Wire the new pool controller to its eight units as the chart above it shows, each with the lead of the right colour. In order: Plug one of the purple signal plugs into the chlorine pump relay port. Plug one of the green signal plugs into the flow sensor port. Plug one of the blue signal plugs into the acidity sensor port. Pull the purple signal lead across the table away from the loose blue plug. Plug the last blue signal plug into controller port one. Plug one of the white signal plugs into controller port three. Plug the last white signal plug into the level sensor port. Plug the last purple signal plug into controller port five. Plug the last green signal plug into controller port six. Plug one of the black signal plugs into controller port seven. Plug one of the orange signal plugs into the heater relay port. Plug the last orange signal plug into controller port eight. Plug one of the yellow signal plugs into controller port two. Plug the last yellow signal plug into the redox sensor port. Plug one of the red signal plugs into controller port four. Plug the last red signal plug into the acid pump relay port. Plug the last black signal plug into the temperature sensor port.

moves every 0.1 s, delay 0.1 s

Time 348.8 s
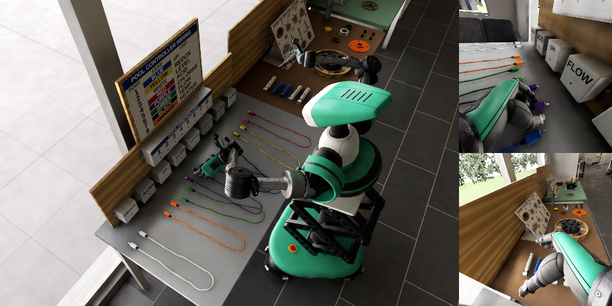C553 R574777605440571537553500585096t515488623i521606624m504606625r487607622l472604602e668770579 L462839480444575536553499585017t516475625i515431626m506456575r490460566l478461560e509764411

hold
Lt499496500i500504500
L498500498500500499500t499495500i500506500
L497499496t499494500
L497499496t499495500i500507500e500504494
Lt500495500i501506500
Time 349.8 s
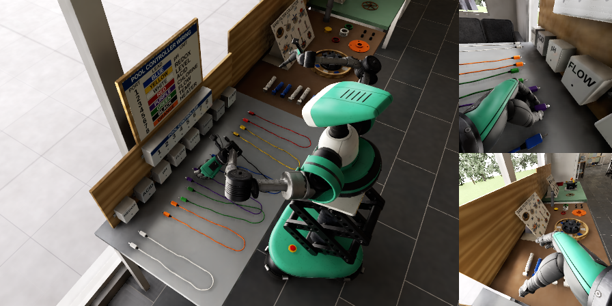C553 R573777605440571537553500585096t515488623i521606624m504606625r487607622l472604602e668771579 L462839478445576535553499585004t515467625i516441626m506456575r490460566l478461560e509765409

Lt501485495i502514494m500500497r500500497l501500497
Lt502483494i503515494m500500497
Li503515494m500500497r500500497
Lm500500497r500500497l501500498
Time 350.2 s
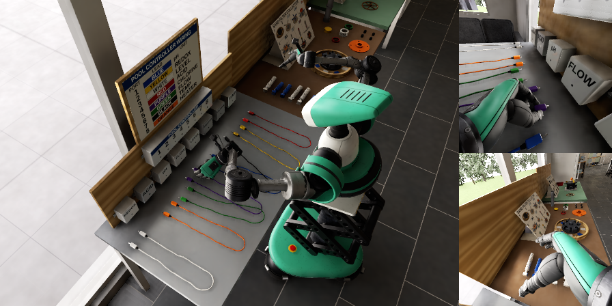C553 R573778605440571537553500585096t515488623i521606624m504606625r487607622l472604602e668771579 L461839478445576535553499585002t515466624i516442625m506456572r490460564l479461558e509765409

Lm500500497l501499498
L500498500i502516494m500500497r500500497l500500498
L501490499m500500497r500500497l500500498
L502479498
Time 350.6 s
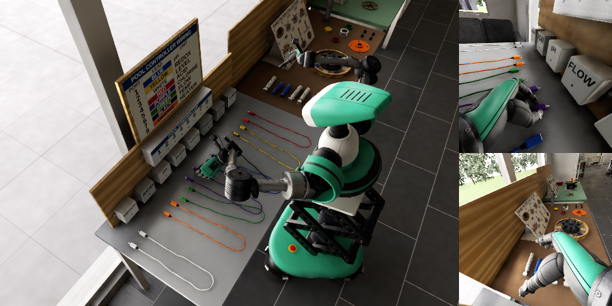C553 R573778605440571537553500585096t515488623i521606624m504606625r487607622l472604602e668771579 L461839479445576535553499585002t515466624i517442625m506456568r490460561l479460555e509765409

L504464498m500500497r500499497l500499498
L505453497
L506448497
L506447496m500499498r500499499l500499499e509480485
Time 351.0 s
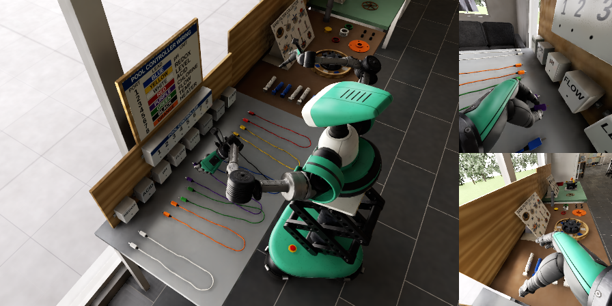C553 R573778605440571537553500585096t515488623i521606624m504606625r487607622l472604602e668771579 L463827478445575536553499585002t515465624i517442625m506456566r490460558l479460553e511760404

L505446496e510478489
L505446497
L505447497t503485495m500500499r499499499l500499499
L505446496
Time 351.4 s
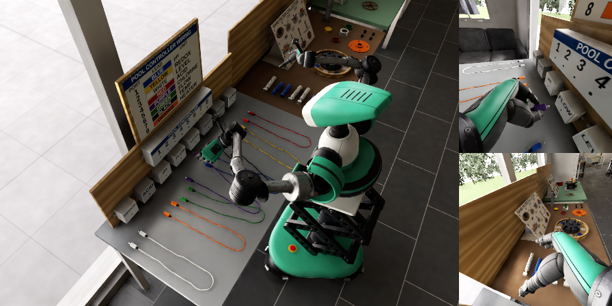C553 R573777605440571537553500585096t515488623i521606624m504606625r487607622l472604602e668770579 L465805476445575536553499585002t515465624i517442625m506455563r490459557l478459552e515751398

L505446496
L505446497
L508447501
L513451508501500500500e509479508
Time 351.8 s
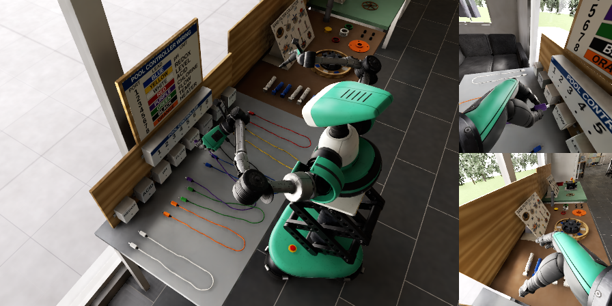C553 R573778605440571537553500585096t515488623i521606624m504606625r487607622l472604602e668770579 L468779474445575535553499585002t516466624i517442625m506455563r490458556l478458551e518745395

L521464521502500499500
L528479532502499498500
L531495539502499498500
L531506542503499498500e504485537
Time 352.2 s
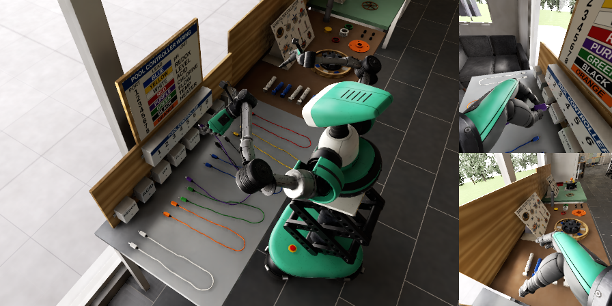C553 R573777605440571537553500585096t515488623i521606624m504606625r487607622l472604602e668771579 L477763482446576537553496585002t516466624i517442625m506455563r490458556l478458551e521737402

L530512542504500498500e508483538
L530512541504500498500e508488538
L531512541504499498500e510489540
L530514541503499498500e513490541
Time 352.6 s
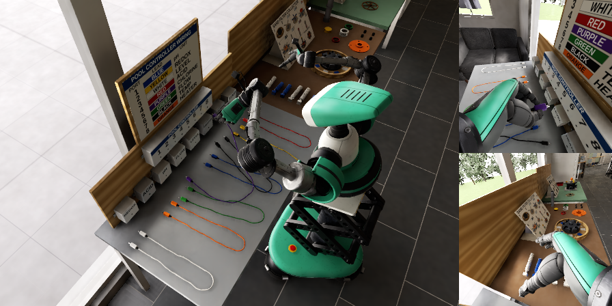C553 R573777605440571537553500585096t515488623i521606624m504606625r487607622l472604602e668770579 L490767500448575540552490585002t516466624i517442625m506455563r490458556l478458551e523731419

L528516541503500498500e512495540
L527522540503500498500e508504540
L523528538503500498500e506510539
L520533535503500499500
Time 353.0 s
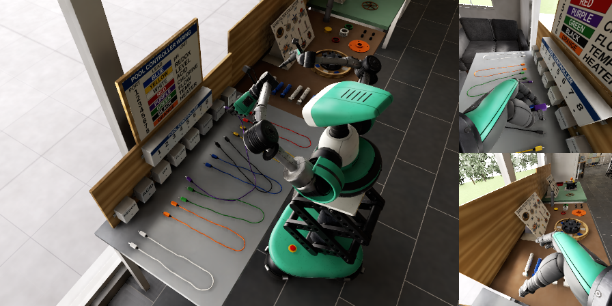C553 R573778605440571537553500585096t515488623i521606624m504606625r487607622l472604602e668770579 L502775518450575543550485585002t516466624i517442625m506455563r490458556l478458551e528730437

L515539531503500499500
L511542528
L507546524
L504549522501501499500
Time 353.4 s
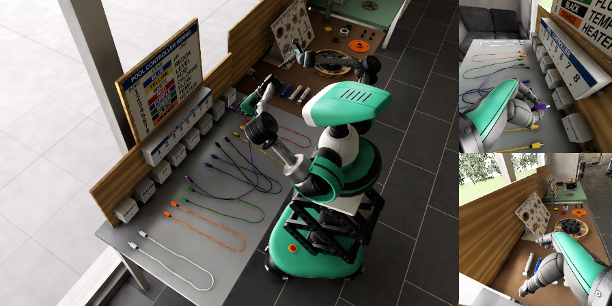C553 R573778605440571537553500585096t515488623i521606624m504606625r487607622l472604602e668771579 L509791532451574545549481585002t516466624i517442625m506455563r490458556l478458551e530737452

L503549521e495535522
Re501500500 L503549521e492547522
L499546522502501500500e492554520
L493540524e496553516
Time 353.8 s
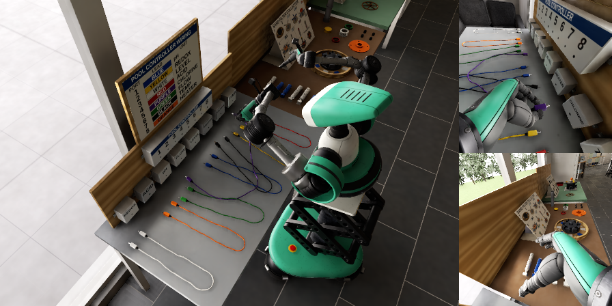C553 R573778605440571537553500585096t515488623i521606624m504606625r487607622l472604602e668771579 L511810540452575546550480585002t516466624i517442625m506455563r490458556l478458551e529752463

L483526523e501542513
L477512521e503532508
L477502516e503522506
L481500511e503516504
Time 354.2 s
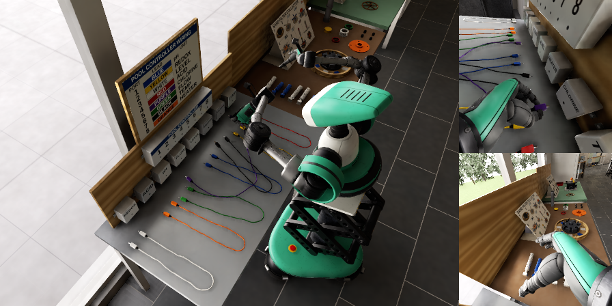C553 R573778605440571537553500585096t515488623i521606624m504606625r487607622l472604602e668770579 L505825551452574547549479584002t516466624i517442625m506455563r490458556l478458551e529770469

L487499507e502510502
L494499504e501507501
L498499502e500506500
L498498501e500505500
